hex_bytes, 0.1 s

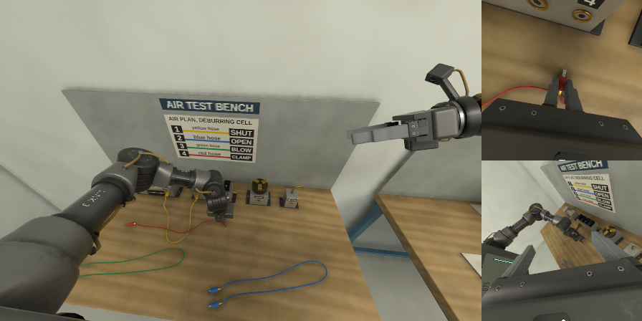R 247 190 296, -85 44 30, 49 41 77, 110. L -84 720 404, 3 98 21, 99 0 -11, 14. Base. Camera 736, 0 66 75, 100 0 0

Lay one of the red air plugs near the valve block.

800800800800800800000800800800800800800C49800800800
